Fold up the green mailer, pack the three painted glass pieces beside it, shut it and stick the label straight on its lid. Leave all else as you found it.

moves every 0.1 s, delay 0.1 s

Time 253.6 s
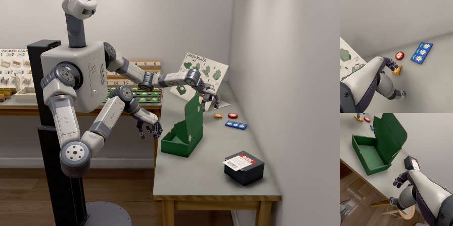C523 R478661554500600500599500513036t515521624i524572625m506572625r490540566l478539560e422643480 L558678668503600500418503442072t515497624i524410625m506410625r490460567l478461560e470650699

L520504509501478502500
L520504508500478502500
L521504508500478502500
L521504509501478501500
L516503507501482501500
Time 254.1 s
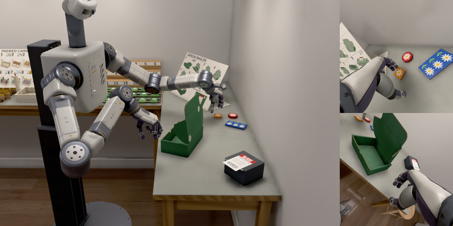C523 R478661554500600500599500513036t515521624i524572625m506572625r490540566l478539560e422643480 L567679672500600501441501419072t515497624i524410625m506410625r490460566l478461560e478648689

L509502504
hold
hold
hold
hold
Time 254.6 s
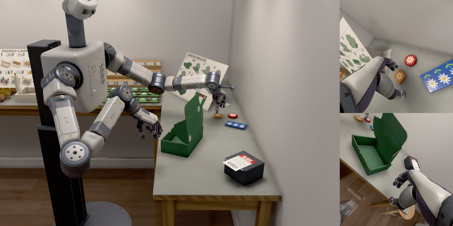C523 R478660555500600500599500514036t515521624i524572625m506572625r490540566l478539560e422643480 L571680674499600501454501411072t515497624i524410625m506410625r490460566l478461560e483646682

hold
hold
hold
L501500501
hold
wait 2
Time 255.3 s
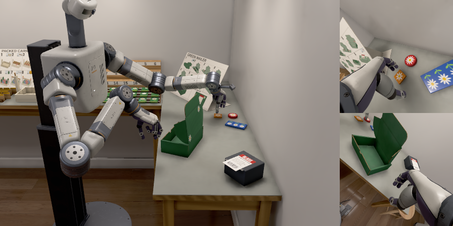C523 R478661554500600500599500513036t515521624i524572625m506572625r490540566l478539560e422643480 L571680674499600502454501411072t515497624i524410625m506410625r490460566l478461560e483645682

B501500498
B510502488
B523505472
B534507460
B533508461
B521506475
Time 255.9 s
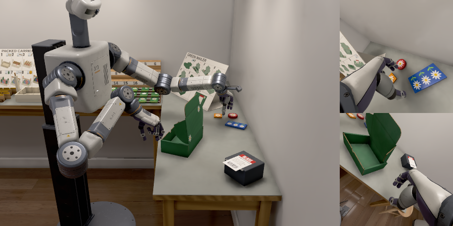C523 R483660547500600500600500505036t515521624i524572625m506572625r490540566l478539560e421643477 L586680659500600501447501415072t515497624i524410625m506410625r490460566l478461560e502645673

hold
hold
hold
hold
hold
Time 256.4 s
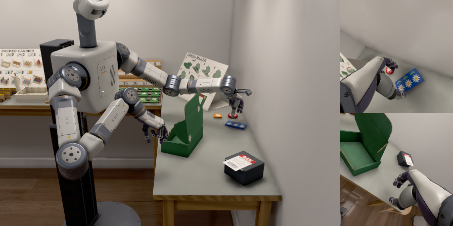C523 R484660545500600500600500503036t515521624i524572625m506572625r490540566l478539560e421643477 L590679654500600502445501417072t515497624i524410625m506410625r490460567l478461560e504645671

hold
hold
hold
hold
hold
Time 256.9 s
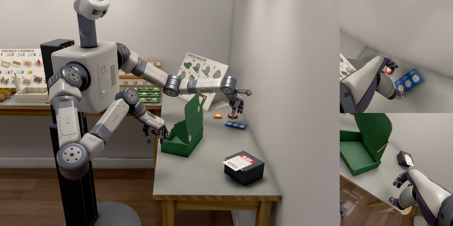C523 R485660545500600500600500503036t515521624i524572625m506572625r490540566l478539560e421643477 L591680654500600502445501417072t515497624i524410625m506410625r490460567l478461560e504645671

hold
L499513499499499500500
L498524497499498500500
L499531497499498500500
L500526498499498499500
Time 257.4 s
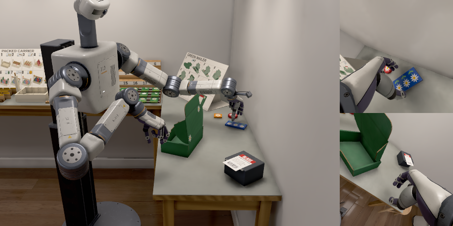C523 R485660545500600500600500503036t515521624i524572625m506572625r490540566l478539560e421643477 L591684653499600501445500416072t515497624i524410625m506410625r490460566l478461560e504647670

L500522500
L500518500
L499512500
hold
hold
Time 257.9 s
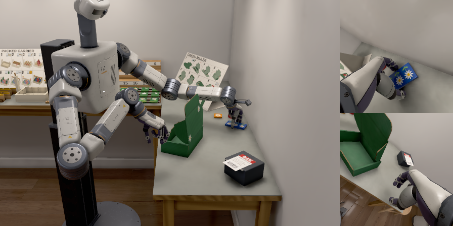C523 R485660545500600500600500503036t515521624i524572625m506572625r490540566l478539560e421643477 L591694652500600500447500415072t515497624i524410625m506410625r490460566l478461560e502650668

hold
Lt500495500i500507500m500505500
hold
Lt500495500i500506500m500505500
Lt500495500i500506500m500505500
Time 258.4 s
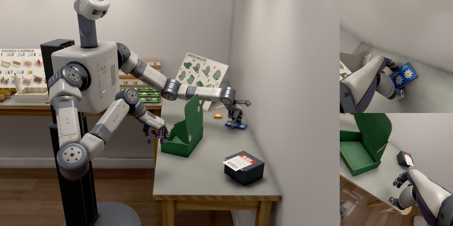C523 R485661545500600500600500503036t515521624i524572625m506572625r490540566l478539560e421643477 L591694652500600500447500415062t515493624i524416625m506415625r490460566l478461560e502650668

Li500501500m500505500
Lt500496500m500505500
Lt500496500m500505500
Lt500496500m500499500
Lt501500500i500501500m500501500
Lt501492499i499505500m500505499r500500498l501500499
Lt501484498i499509500m500509498r500500497l501500497
Lt501478496i499511499m500511497r500500497
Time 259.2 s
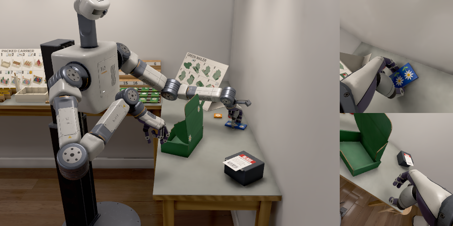C523 R485661545500600500600500503036t515521624i524572625m506572625r490540566l478539560e421643477 L591694652500600500447500415053t515487624i524418625m506419625r490460566l479461560e502650668

Lt501479497r500500497l501500497
Lt501478497i499511499m499512498r500500497
Lr500500497l500500498
Lt501478496r500500497l500500498
Lm500512497r500500497l500500498
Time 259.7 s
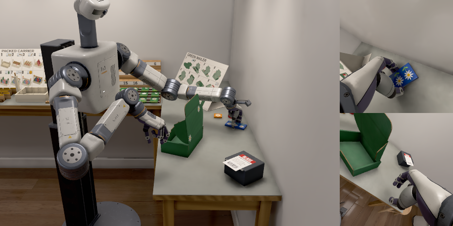C523 R485661545500600500600500503036t515521624i524572625m506572625r490540566l478539560e421643477 L591694652500600500447500415050t515486624i523420625m506420625r490460560l479461555e502650668

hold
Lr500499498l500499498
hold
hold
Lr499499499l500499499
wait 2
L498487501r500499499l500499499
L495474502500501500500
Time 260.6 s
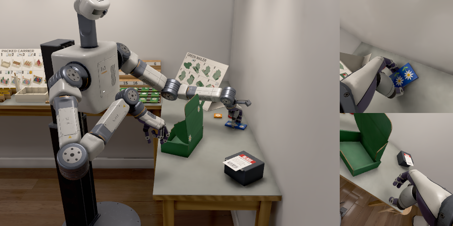C523 R485661545500600500600500503036t515521624i524572625m506572625r490540566l478539560e421643477 L590694652500600500447500415050t515486624i523420625m506420625r490459557l478459551e502650669

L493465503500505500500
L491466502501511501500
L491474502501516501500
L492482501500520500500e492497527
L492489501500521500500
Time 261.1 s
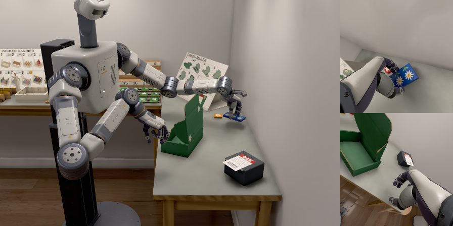C523 R485660545500600500600500503036t515521624i524572625m506572625r490540566l478539560e421643477 L587680653500600501432500426030t515473623i523427625m506428623r490458556l478458551e500649678

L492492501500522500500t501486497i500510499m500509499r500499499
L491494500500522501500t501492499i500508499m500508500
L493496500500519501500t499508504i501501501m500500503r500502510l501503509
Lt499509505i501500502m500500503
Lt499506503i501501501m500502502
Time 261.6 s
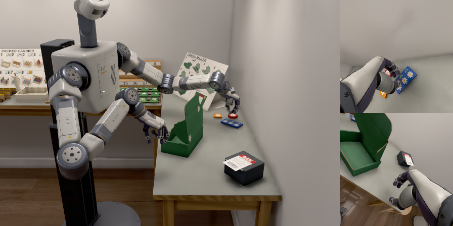C523 R485660545500600500600500503036t515521624i524572625m506572625r490540566l478539560e421643477 L583677654500600501413500450018t515468624i523434625m506435625r490460564l479461558e496648688

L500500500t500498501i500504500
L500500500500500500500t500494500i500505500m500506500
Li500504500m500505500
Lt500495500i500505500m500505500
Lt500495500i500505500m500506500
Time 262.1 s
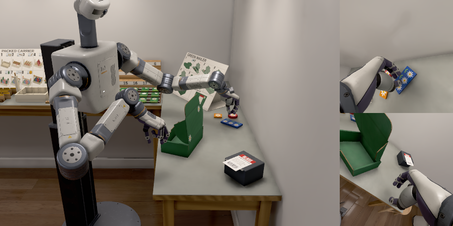C523 R485661545500600500600500503036t515521624i524572625m506572625r490540566l478539560e421643477 L583677654499600501413500450006t515463625i524441625m506443626r490460566l479461560e496648688

Lt500495500i500505500m500506500
Lt500503500i500497500m500495500
L501502501500498500500t500519500i500483500m500480500
L501504502500496500500t500531500i501471500m500473500
L501506502500495500500t500530500i500474500m500473500
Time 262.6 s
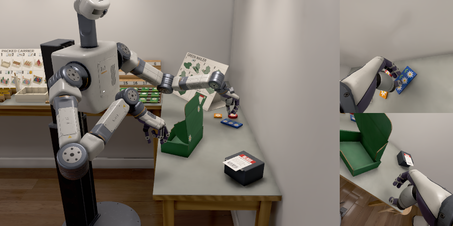C523 R485660545500600500600500503036t515521624i524572625m506572625r490540566l478539560e421643477 L584678654499600501414500449022t515471625i524434626m506434626r490460566l479461560e496648688

L501506503500495500500i500483499m500482499
L501506503500495500500
L501505503500495500500
L501506502500495500500
L502506502500495500500
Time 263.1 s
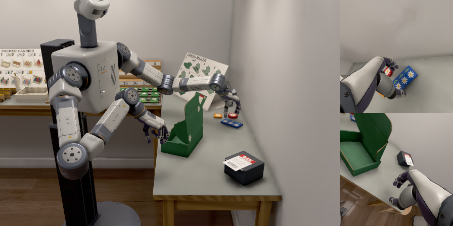C523 R485660545500600500600500503036t515521624i524572625m506572625r490540566l478539560e421643477 L584681655499600501419500442069t515496625i524411625m506411625r490460566l479461560e496649686

L502506502500494500500
L502505503500494499500
L501505503500494499500
L501505503500495500500
L501506503500495500500
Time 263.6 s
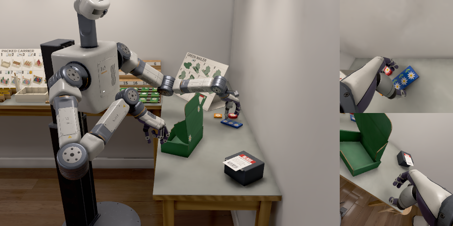C523 R485661545500600500600500503036t515521624i524572625m506572625r490540566l478539560e421643477 L585683656500600501424500435069t515496625i524411625m506411625r490460566l479461560e496650684

L502506503500495500500
L501506503500495500500
L501505503500495500500
L501505503500495500500
L502506503500495500500
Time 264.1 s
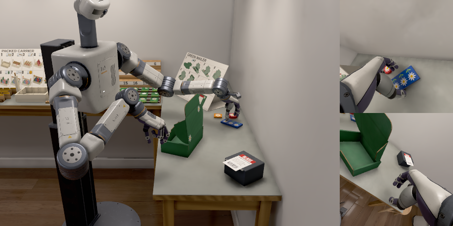C523 R485661545500600500600500503036t515521624i524572625m506572625r490540566l478539560e421643477 L585686658500600501429500429069t515496625i524411625m506411625r490460566l479461560e496650682

L501510502500496500500
L501515501
L500517500
L500516500
L500513500
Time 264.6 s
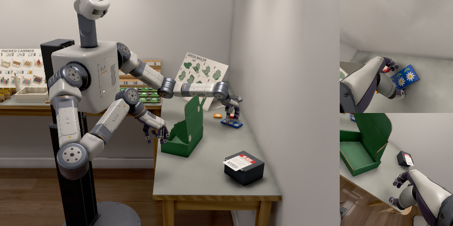C523 R485661545500600500600500503036t515521624i524572625m506572625r490540566l478539560e421643477 L586692658500600500432500426069t515496625i524411625m506411625r490460566l479461560e496652680

L499511500
L500507500
hold
hold
Lt500500499
hold
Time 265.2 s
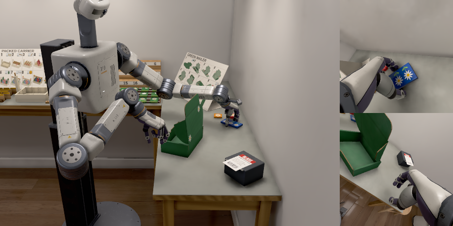C523 R485661545500600500600500503036t515521624i524572625m506572625r490540566l478539560e421643477 L586695658500600501432500426069t515496624i524411625m506411625r490460566l479461560e495653680

Lm500499501
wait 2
L500501500499500500500t500493500i500507500m500504500
Lm500505500
Lt500493501i500506501
Lt500495500i500506500m500505500
Lt500496500m500505500
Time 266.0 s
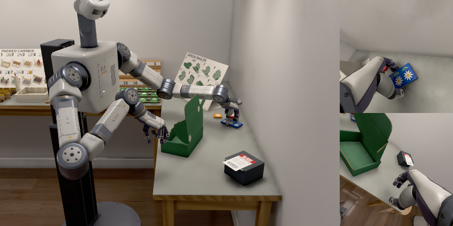C523 R485660545500600500600500503036t515521624i524572625m506572625r490540566l478539560e421643477 L586694658500600500432500426057t515489624i524418625m506414625r490460566l479461560e495653680

Lt500496500i499500500m500505500
Lt500501500m500505500
Lm500505500
Lt500499500m501500500
Lt500489499i500505499m500504499r500500499l500500499
Lt501478497i500510499m500509498r500500497l500500497
Lt502472494i499514498m500513497l501500497
Lm500513497r500500497
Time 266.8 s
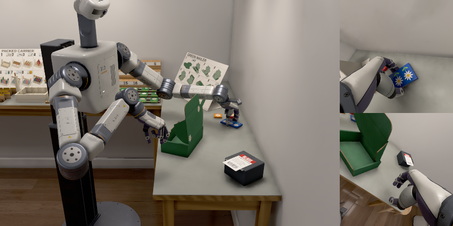C523 R485660545500600500600500503036t515521624i524572625m506572625r490540566l478539560e421643477 L586695658500600500432500426051t515486624i524420625m506420625r490460564l479461558e495653680

Lt502472494i499515498m499515497r500500497l501499497
hold
Lr500500497l500500498
Lr500499497l500500498
hold
hold
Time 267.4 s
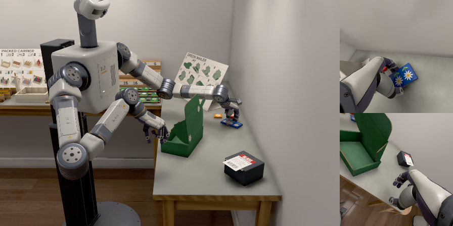C523 R485660545500600500600500503036t515521624i524572625m506572625r490540566l478539560e421643477 L586695658500600500432500426050t515485624i524420625m506420625r490460559l479460554e495653680

L499491500m500514497r500499498l500499498
L498480500
L498469500500502500500
L497467500500504500500r499499499l500499499
L495472499500511500500e499491517
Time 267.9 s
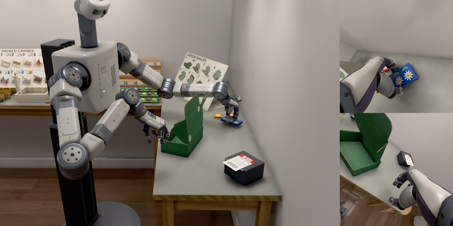C523 R485661545500600500600500503036t515521624i524572625m506572625r490540566l478539560e421643477 L585687658500600500431500427050t515485624i524420625m506420625r490458557l478459551e496651682

L493478499500517500500
L491484499501521500500
L491488499501522500500
L492491499500522500500
L492493499500522501500
